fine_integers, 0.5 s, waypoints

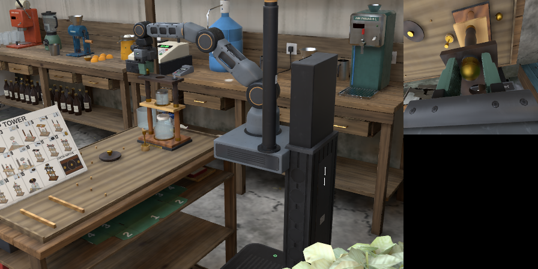R 632 76 347, 0 1 -100, -7 -100 -1, 35. Base. Camera -890 1695 833, 56 -75 -34, -81 -59 -4
63175,7553,34750,-31343,1025,-5,3460,0,0,0

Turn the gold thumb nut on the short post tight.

63178,7567,34609,-31062,4333,-9,0,1,0,0
